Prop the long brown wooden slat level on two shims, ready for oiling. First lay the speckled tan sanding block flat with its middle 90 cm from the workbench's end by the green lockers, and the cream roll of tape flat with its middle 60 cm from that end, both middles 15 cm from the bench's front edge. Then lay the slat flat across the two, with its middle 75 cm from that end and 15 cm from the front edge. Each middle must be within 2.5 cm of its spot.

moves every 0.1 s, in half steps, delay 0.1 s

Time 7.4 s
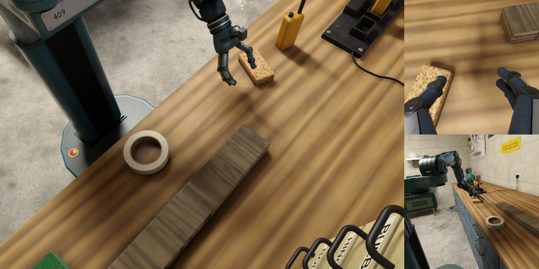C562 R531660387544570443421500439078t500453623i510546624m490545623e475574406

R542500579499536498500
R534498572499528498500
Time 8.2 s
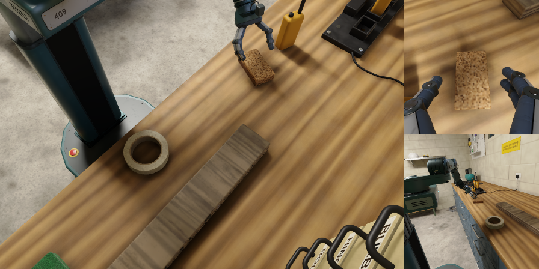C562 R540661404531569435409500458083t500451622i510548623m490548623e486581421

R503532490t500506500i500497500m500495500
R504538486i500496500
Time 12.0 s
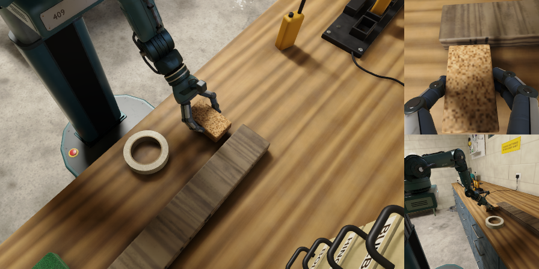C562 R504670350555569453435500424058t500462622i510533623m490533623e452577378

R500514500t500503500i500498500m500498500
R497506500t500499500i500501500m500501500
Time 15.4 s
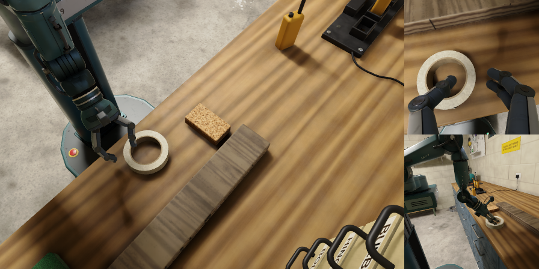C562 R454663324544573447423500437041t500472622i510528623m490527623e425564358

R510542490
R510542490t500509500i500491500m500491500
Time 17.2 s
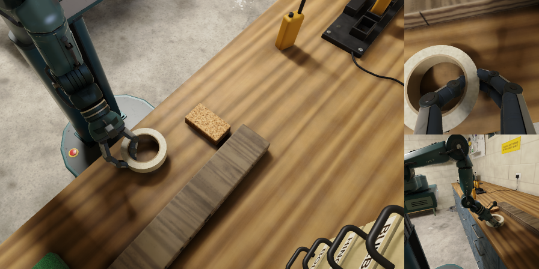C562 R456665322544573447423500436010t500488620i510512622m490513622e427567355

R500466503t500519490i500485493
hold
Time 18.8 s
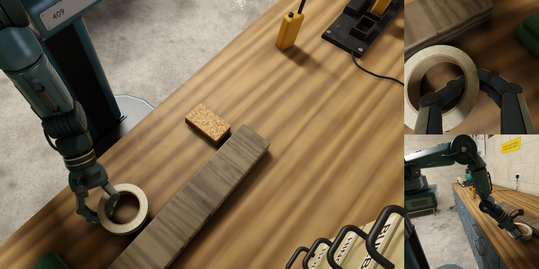C562 R446672289522573436406500467011t500487621i510512622m490513622e421576341

R498504504t500499500i500501500m500501500
Rt500498500i500502500m500502500
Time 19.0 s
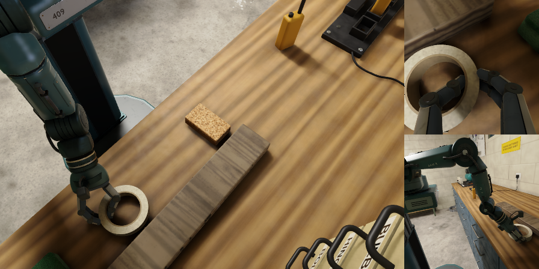C562 R445672289523573435406500467014t500486621i510514622m490514622e422576341

R500500503t500497500i500503500m500503500
Rt500496500i500505500m500505500
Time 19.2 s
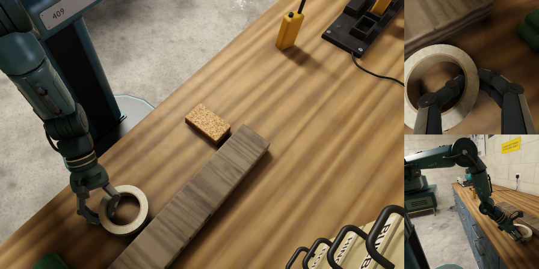C562 R445672289523573435406500467016t500485621i510515622m490515622e421577341

Rt500493500i500507500m500507500
Rt500494501i500506501
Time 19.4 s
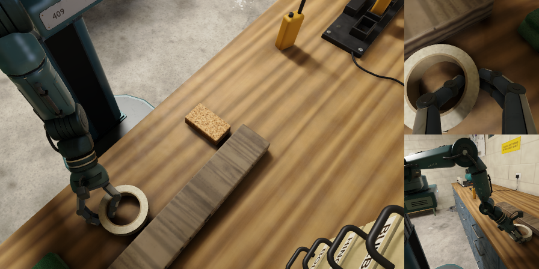C562 R446673289523573435406500467025t500480621i510519622m490519622e422577341

Rt500495501m500504501
Ri500503501
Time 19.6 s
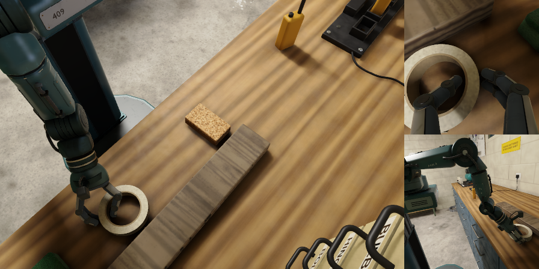C562 R446672289523573435406500467029t500478622i510521623m490522623e422577341

hold
R501500504
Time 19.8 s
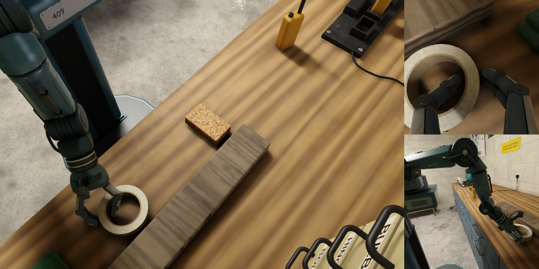C562 R446672289523573435406500467031t500477622i510522623m490522623e422577341

hold
hold
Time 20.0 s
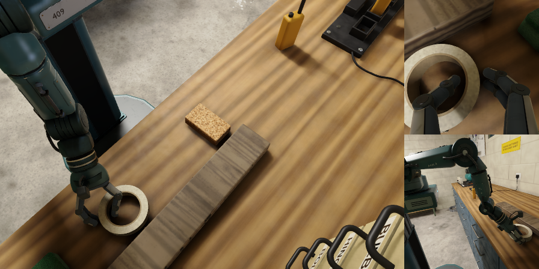C562 R446672289523573435406500467031t500477622i510522623m490522623e422577341

R501494504m500501500
R499472508500502500500
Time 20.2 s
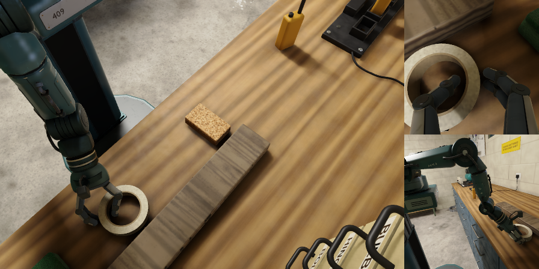C562 R446672290523573435406500467031t500477622i510523623m490522623e422576341

R499444511499506498500t500496500i500504500m500504500
R511426517500518497500t500487500i500512500m500512500
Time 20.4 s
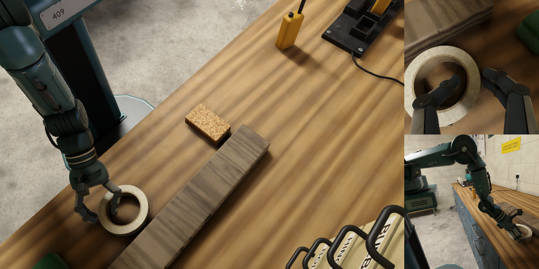C562 R445665291521573434404501471035t500475622i510524623m490525623e422571342

R529424518499530496500t500480500i500520500m500520500
R557448514498536497500t500475500i500525500m500525500
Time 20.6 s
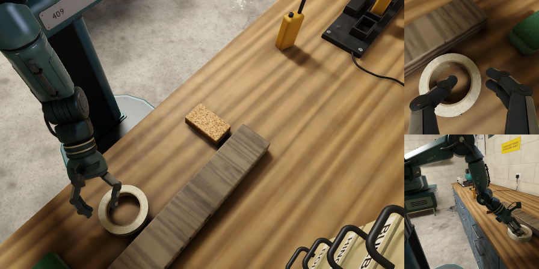C562 R449657293514572432402502482060t500462623i510536624m490536624e426563346

R574476510499538498500t500472500i500528500m500527500
R583492508499538498500t500477499i500519500
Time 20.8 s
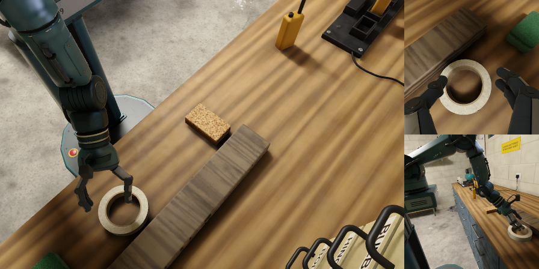C562 R456655293507572431400503493085t500450623i510549624m490549624e435562347

R580496508498538497500i500513499m500513499
R576496509498538497500t500495499i500506499m500506499
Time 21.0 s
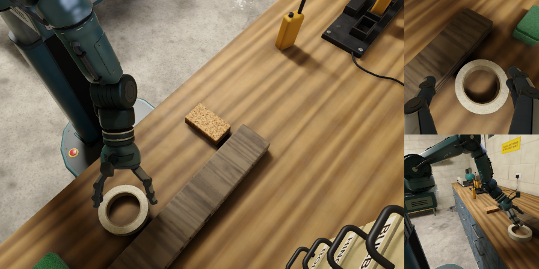C562 R465655294498571430400504507106t500437622i510560624m490560624e446562348

R574496510498538497500t500499500
R576498509496538498500
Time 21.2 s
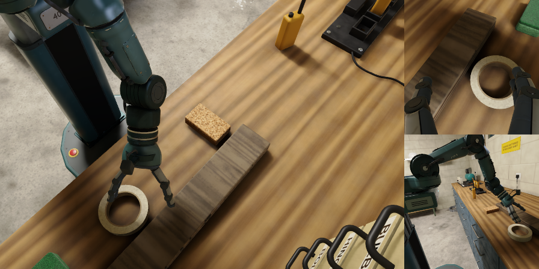C562 R473655294489571430402505521106t500436622i510563623m490562623e455564350

R579502509496538498500
R583508511495538497500
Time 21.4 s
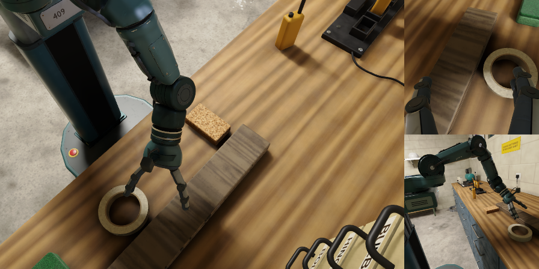C562 R481655295479570432406506535106t500436622i510563623m490562623e464568352

R581514513495538497500
R574516513498532497500
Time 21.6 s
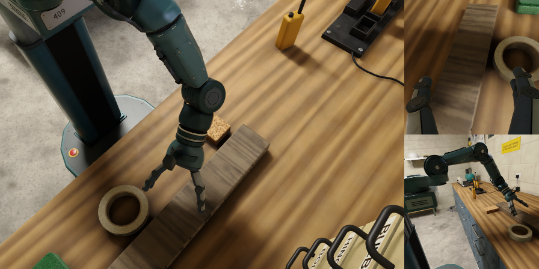C562 R493657297468569435414508550106t500436622i510563623m490562623e473576354

R560516511499522498500
R533508507499512498500
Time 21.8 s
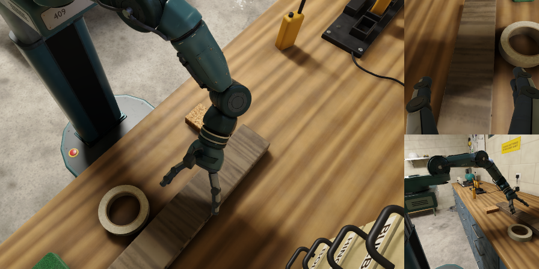C562 R497659298464569437417508556106t500436622i510563623m490562623e478583357

hold
hold
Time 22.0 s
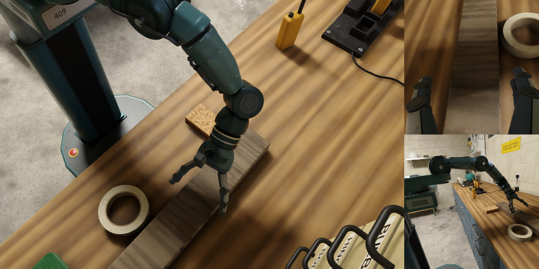C562 R499659298463569438418508557106t500436622i510563623m490562623e479586357

R496498498
hold
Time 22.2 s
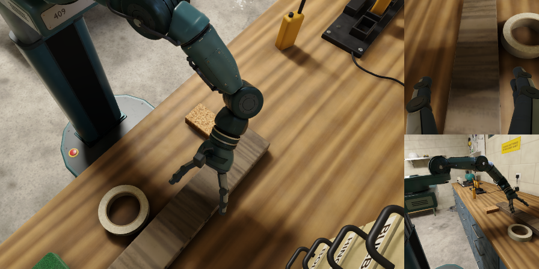C562 R499659298464569438418509557106t500436622i510563623m490562623e479586357

R497502500
R493516495
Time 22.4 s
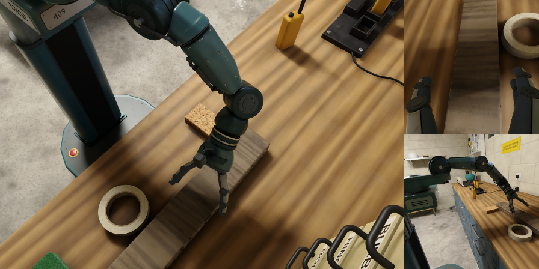C562 R499659298464569437418509557106t500436622i510563623m490562623e479586357

R488530491t500505500i500496500m500496500
R486540488i500495500m500495500
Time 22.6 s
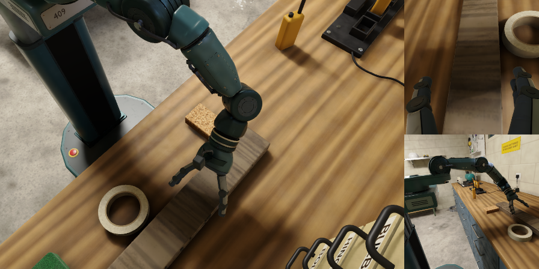C562 R498664297464569437418509557106t500439622i510560623m490560623e479589357

R486542488t500508500i500492500m500492500
R487534490t500511500i500489500m500489500
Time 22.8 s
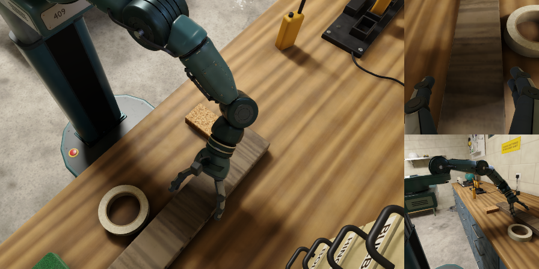C562 R497667295464569437418508557101t500442622i510557623m490557623e478594357

R491522495t500508501i500499500m500499500
R493510498t500510502i500493502m500493502
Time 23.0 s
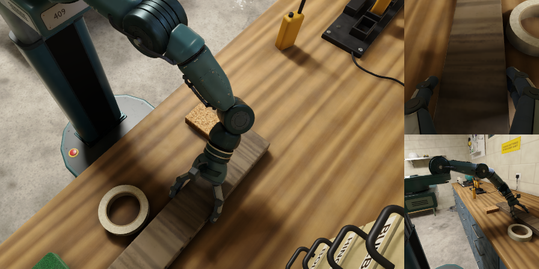C562 R496670295464569437418509557090t500449623i510553624m490553624e478597356

Rt500519502i500484502m500484502
R496500501t500529500i500476502m500476502
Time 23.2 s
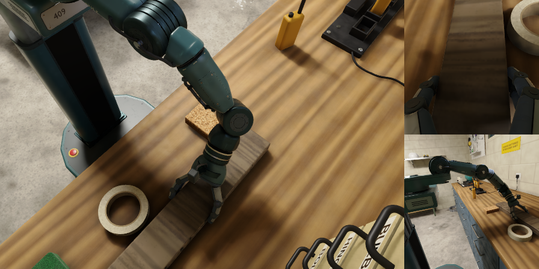C562 R496671295464569437418509557087t500450624i510552624m490552624e478597356

hold
Rt500530498i500476500m500475500
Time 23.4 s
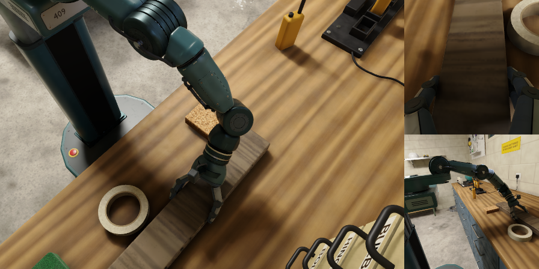C562 R496671294464569437418509557086t500451624i510551624m490551624e478598357

Rt500529498
R496500501i500475500
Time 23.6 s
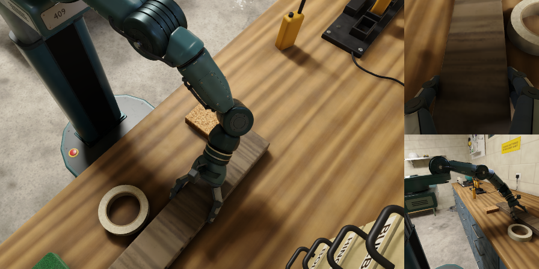C562 R496671294464569437418509557085t500451623i510551624m490551624e478598357

hold
hold
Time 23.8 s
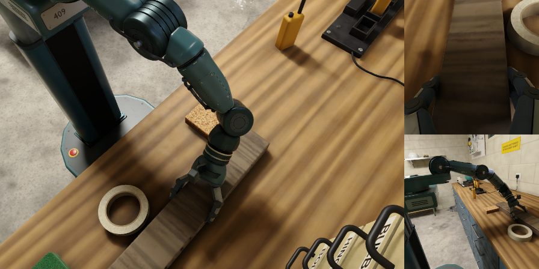C562 R496671294463569438418508557085t500451623i510551624m490551624e478598357

R496498501
R497488500
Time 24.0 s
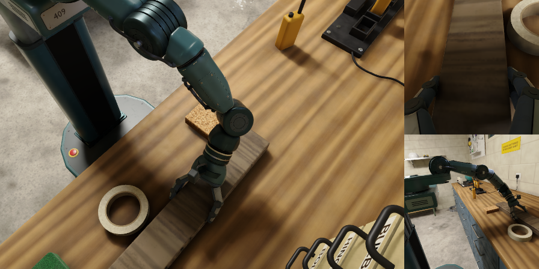C562 R496671295463569438418508557085t500451623i510551624m490551624e478597356

R497474500
R497456500
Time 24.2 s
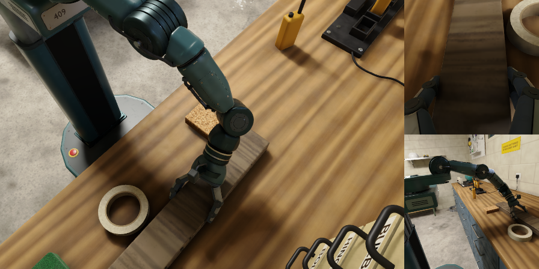C562 R496668294464569438418508557085t500452623i510551624m490551624e478595356

R496444501e495450494
R498438504e492452496
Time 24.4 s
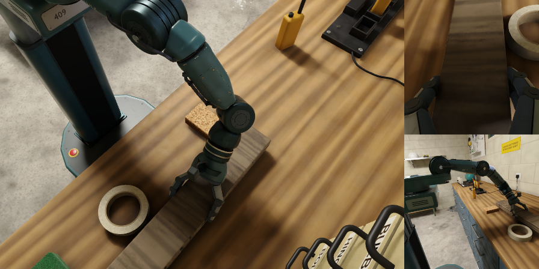C562 R496664294464569437418509557085t500452623i510551624m490551624e477589355

R497446502
R497466502
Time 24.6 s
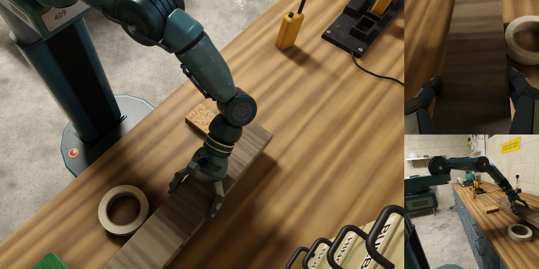C562 R496657294464569437418509557085t500452623i510551624m490551624e476584355

hold
hold
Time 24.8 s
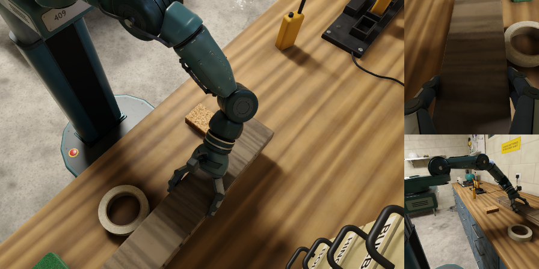C562 R496657294464569437418509557085t500452623i510551624m490551624e476583355

hold
hold
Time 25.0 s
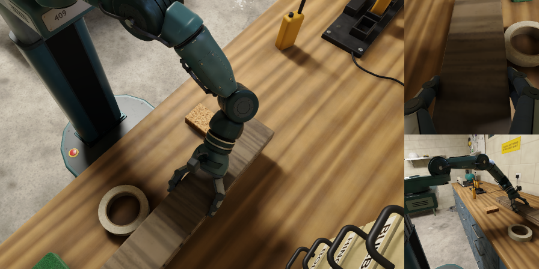C562 R496657294464569437418509557085t500452623i510551624m490551624e476583355

hold
R496494501
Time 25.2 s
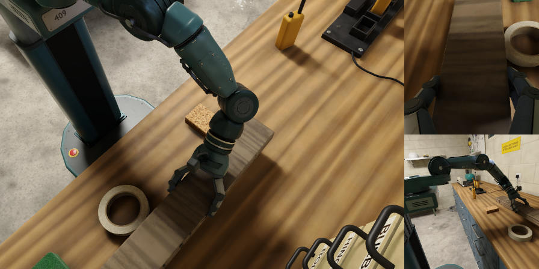C562 R496657294464569437418509557085t500452623i510551624m490551624e476583355

R493494501
hold
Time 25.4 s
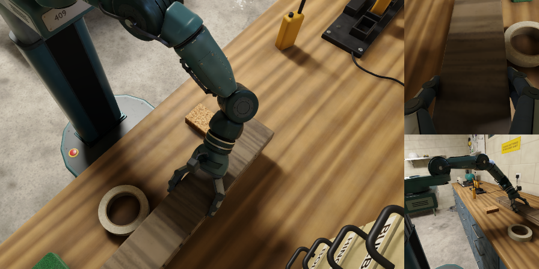C562 R495657294464569437418509557085t500452623i510551624m490551624e476583355

hold
hold
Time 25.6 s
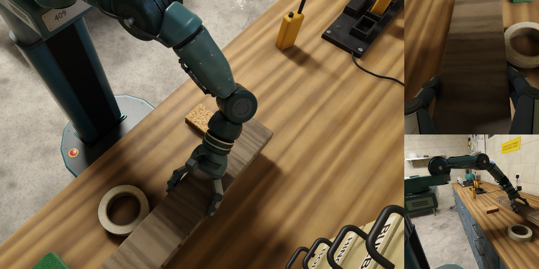C562 R495657294464569437418509557085t500452623i510551624m490551624e476583355

R489494524
R474492548
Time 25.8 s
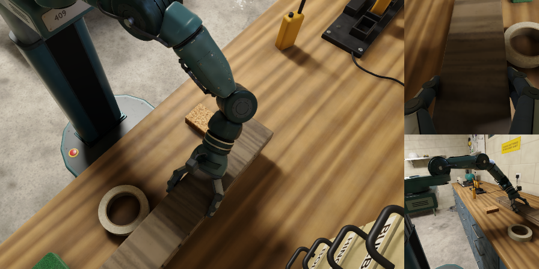C562 R494657297464569437418509557085t500452623i510551624m490551624e476582355

R464490567
R456490580500502500500
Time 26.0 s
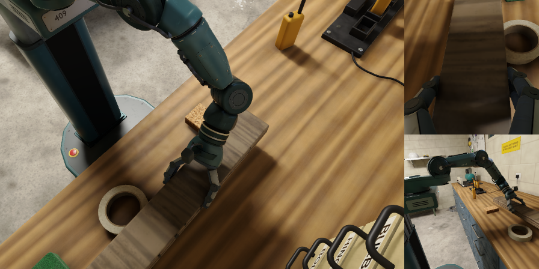C562 R490656305464569437418509557085t500452623i510551624m490551624e475576358

R454494587
R456500583
